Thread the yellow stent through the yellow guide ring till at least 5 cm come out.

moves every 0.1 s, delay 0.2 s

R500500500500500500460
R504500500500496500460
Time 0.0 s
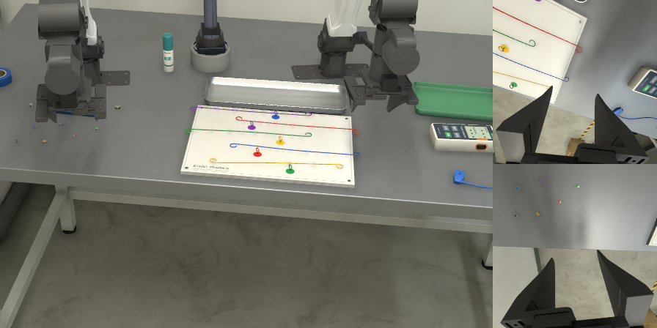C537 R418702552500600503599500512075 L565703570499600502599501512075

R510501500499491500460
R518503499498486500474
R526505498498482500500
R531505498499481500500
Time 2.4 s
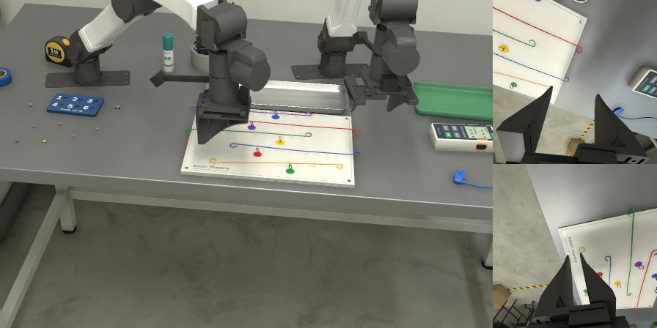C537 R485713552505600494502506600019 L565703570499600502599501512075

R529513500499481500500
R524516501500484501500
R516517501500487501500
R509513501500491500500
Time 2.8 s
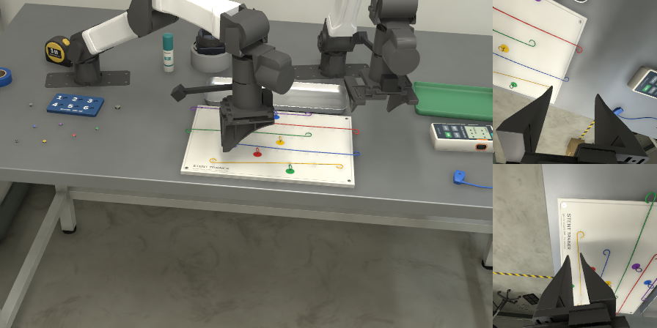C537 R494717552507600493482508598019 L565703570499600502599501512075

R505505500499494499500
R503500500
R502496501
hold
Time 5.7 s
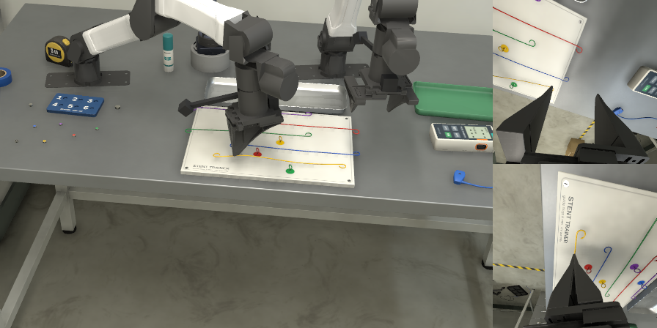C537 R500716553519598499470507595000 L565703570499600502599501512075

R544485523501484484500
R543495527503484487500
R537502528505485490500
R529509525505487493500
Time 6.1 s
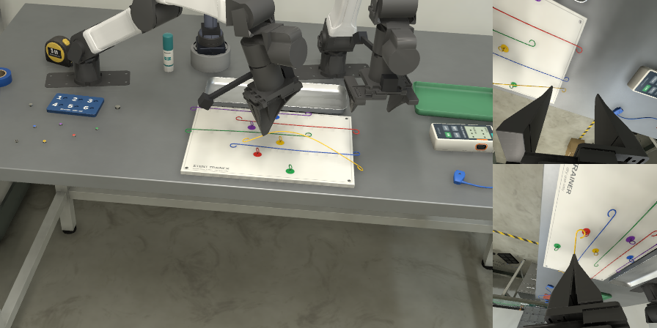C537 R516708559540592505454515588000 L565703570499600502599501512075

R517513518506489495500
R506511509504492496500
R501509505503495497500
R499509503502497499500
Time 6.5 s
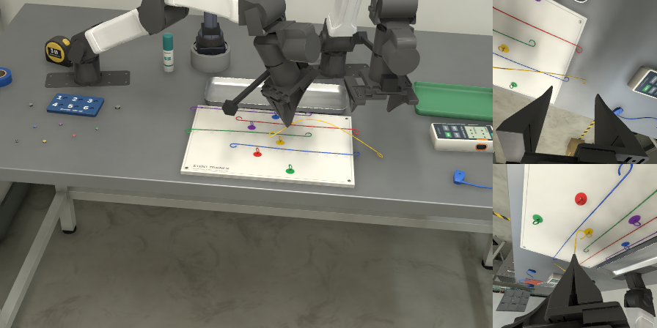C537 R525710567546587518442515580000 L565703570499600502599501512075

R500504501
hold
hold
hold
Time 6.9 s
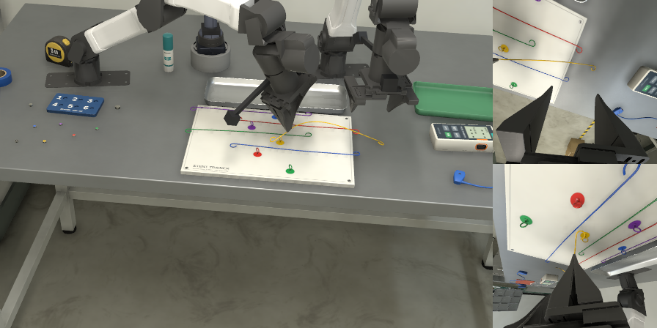C537 R525713569546586521440513579000 L565703570499600502599501512075

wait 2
R501500503498494498500
R500503508496488498500
R499505510494484498500
R501505512493483497500
R504503512493485497500
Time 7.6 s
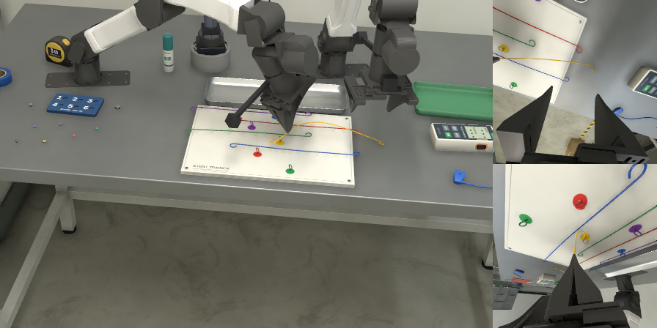C537 R525715571544586524431516570000 L565703570499600502599501512075

R505501510495488498500
R506499506497492498500
R505499503
R503499501499499499500
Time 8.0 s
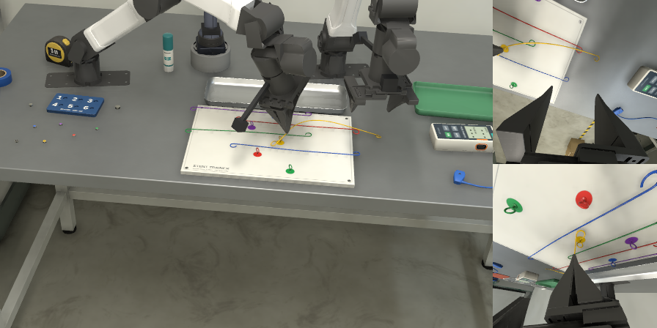C537 R526717574543587525421522557000 L565703570499600502599501512075

hold
hold
hold
hold
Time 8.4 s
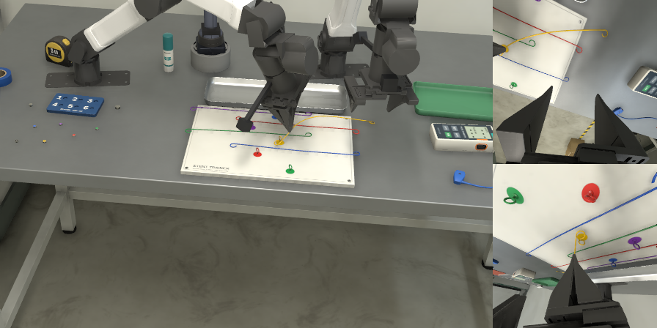C537 R526717574543587525421523556000 L565703570499600502599501512075

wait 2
R499502503500499501500
R498505505501499503500
R498504505501500503500
R501503504501501502500
R503503504
R504503503
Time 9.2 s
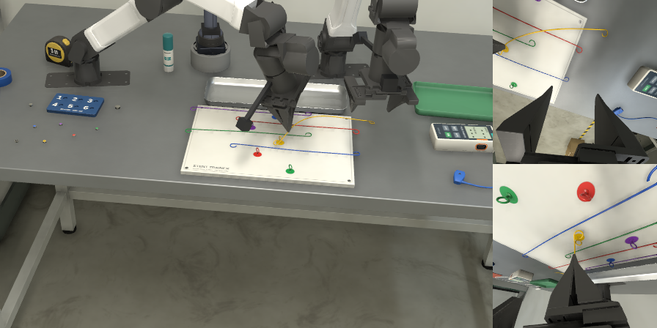C537 R526718576541588526420521556000 L565703570499600502599501512075

R504502501500504500500
R505500497500509500500
R505497496500514500500
R504494496501518500500
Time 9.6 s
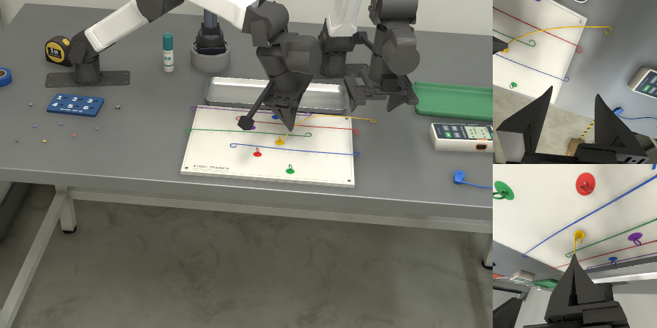C537 R528718576542587524423521561000 L565703570499600502599501512075

R504494496501520500500
R504495495501520501500
R505497493502520501500
R506499492502520500500
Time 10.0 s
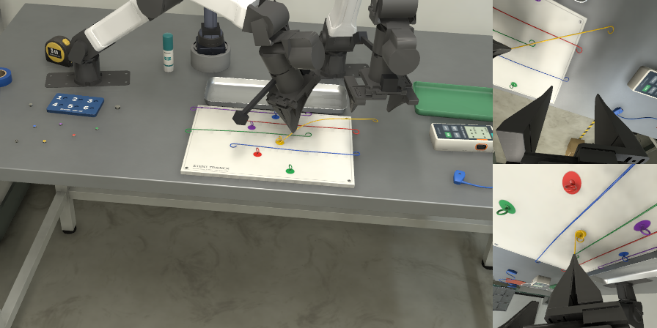C537 R529717574546588513443518580000 L565703570499600502599501512075

R505502493502521500500
R502503492503521500500
R500503492504521500500
R500504494504520500500
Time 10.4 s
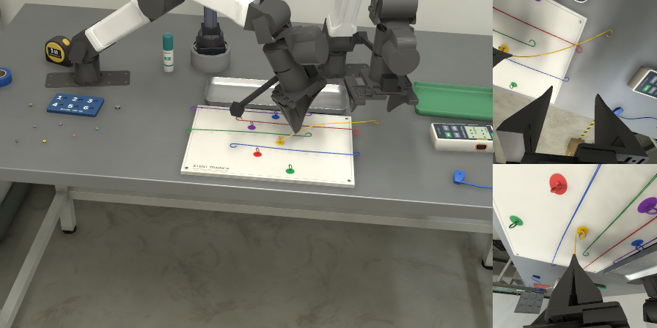C537 R530716571548587503467515593000 L565703570499600502599501512075

R499504493504521500500
R498504493504521500500
R497503493504521500500
R497503493504521500500
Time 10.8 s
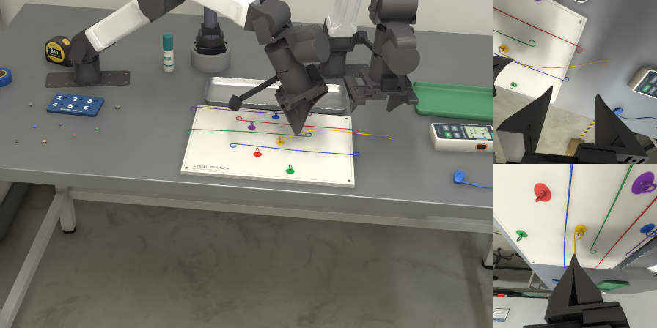C537 R530716569549587495493510599000 L565703570499600502599501512075

R497500494504521499500
R498497494503519498500
R499497496502513498500
hold
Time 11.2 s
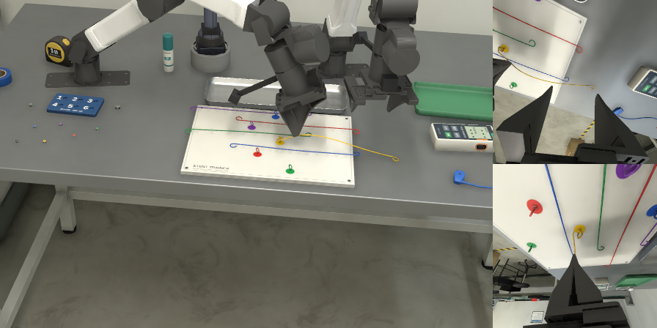C537 R529716567547587487516506599000 L565703570499600502599501512075

hold
hold
hold
R501490492500509497500
R502487488501517495500
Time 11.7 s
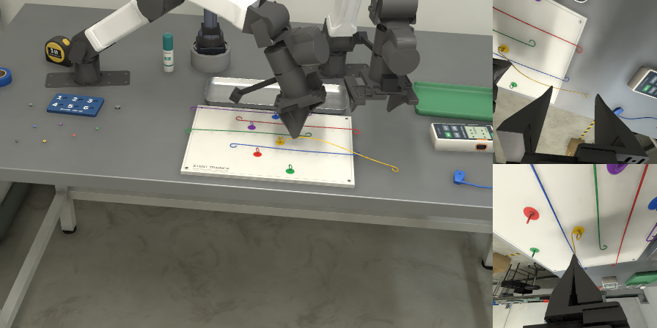C537 R529717567547587486520504598000 L565703570499600502599501512075

R500492488503521496500
R497502492505521499500
R496506495506520500500
R496506496507520500500
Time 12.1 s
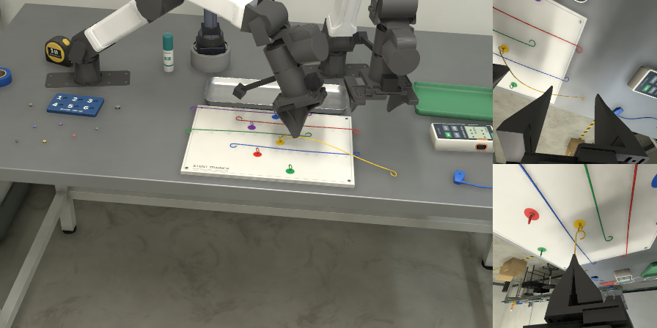C537 R528715564545587479543499590000 L565703570499600502599501512075

R494505496507520500500
R494506496508520500500
R493506496508519500500
R494506497508520500500
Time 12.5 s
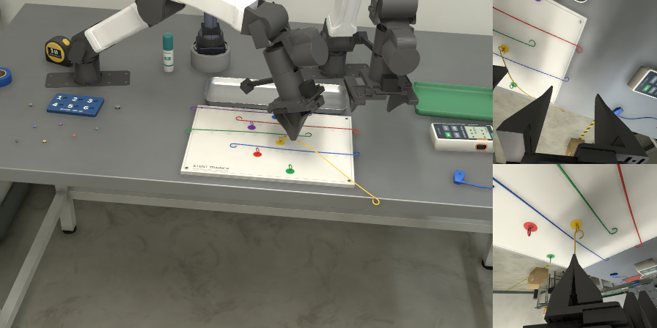C537 R527716562540588476565491576000 L565703570499600502599501512075

R494505497508520500500
R494504498509520500500
R494504498509519500500
R494505498509519500500
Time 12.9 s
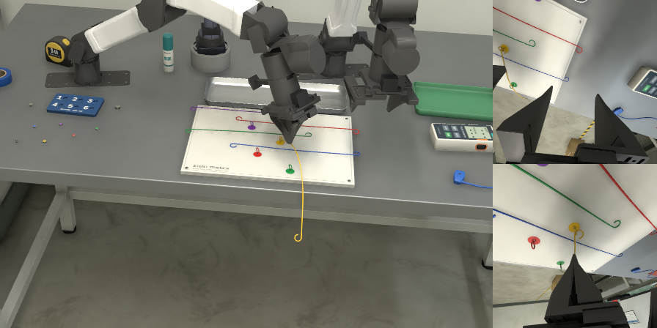C537 R524718562534591477583483553000 L565703570499600502599501512075

R494505499510519499500
R494505500510519499500
R495503503510517499500
R496501507509515498500
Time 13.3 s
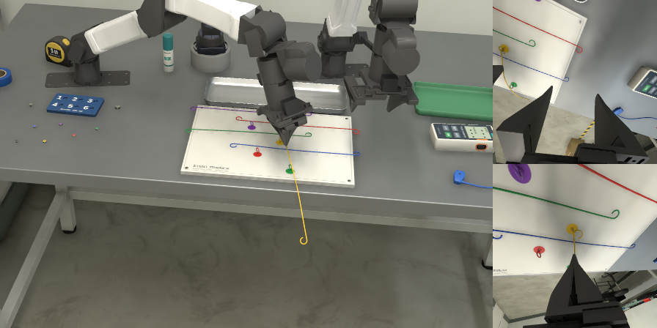C537 R523718561530593480592477532000 L565703570499600502599501512075

R498502512507511498500
R499503516506508499500
R500499512504505499500
R503497509502503499500
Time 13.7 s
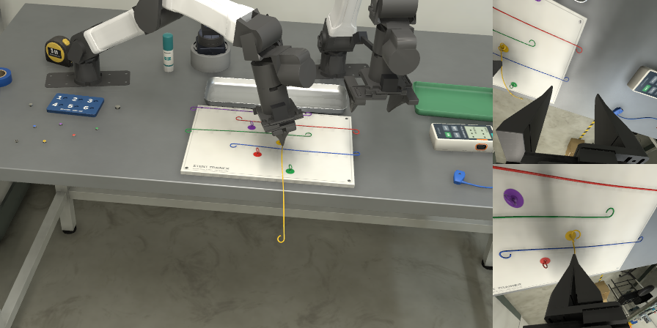C537 R522720565528595485595474515000 L565703570499600502599501512075

R503495506
R503494503500501498500
hold
hold
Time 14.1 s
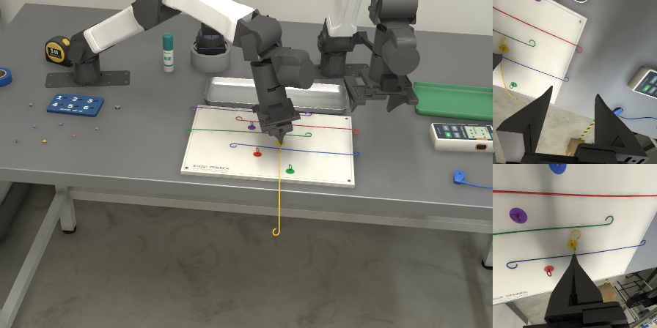C537 R522720567528595486596474511000 L565703570499600502599501512075

R503497502
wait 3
R503496501500500499536
hold
hold
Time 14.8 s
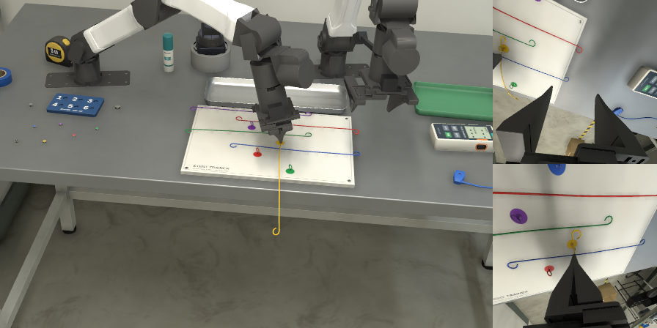C537 R522720568528595486596474511003 L565703570499600502599501512075

R503497501
hold
hold
R502502504501500500500
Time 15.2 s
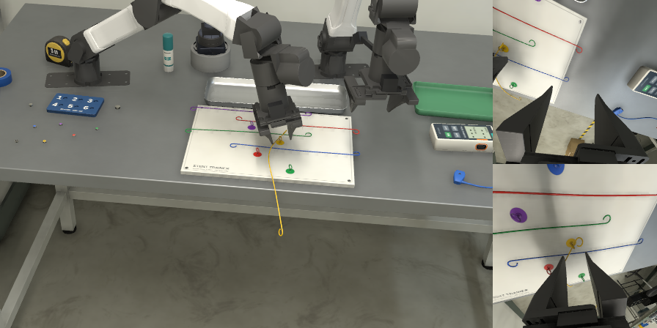C537 R522719567528595486596473511036 L565703570499600502599501512075

R503506508502500502500
R502508515504500505500
R502509522505501506500
R502508523504501506500
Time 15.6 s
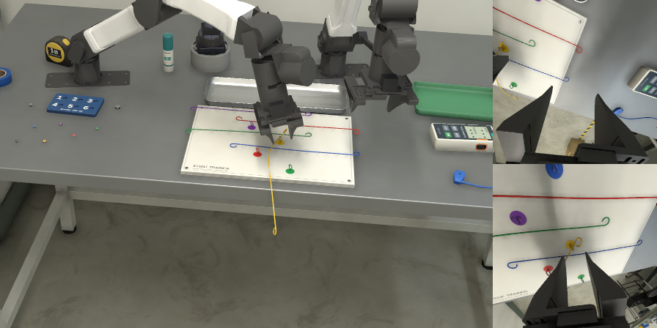C537 R523720570526596487596475511036 L565703570499600502599501512075

R501507519504501506500
R500506514
R500505512503501504500
hold
